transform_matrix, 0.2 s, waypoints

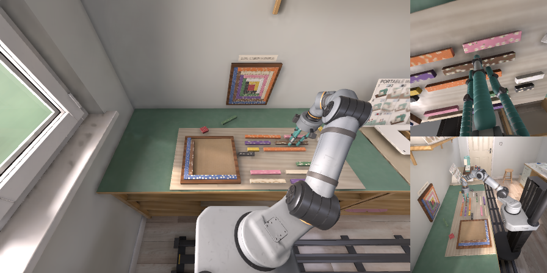R 540 -354 834, 0 1 -100, 50 -86 -1, 38. Base. Head 0 50. Camera 16 169 1519, 64 0 -77, 0 -100 0
matrix: 0.864 0.504 0.000 0.540 0.504 -0.864 0.009 -0.354 0.004 -0.008 -1.000 0.834; gripper: 0.038
base: 0.000 0.000 0.000
head: 0.001 0.881

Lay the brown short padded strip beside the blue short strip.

matrix: 0.863 0.504 0.001 0.540 0.504 -0.863 0.010 -0.353 0.006 -0.008 -1.000 0.834; gripper: 0.027
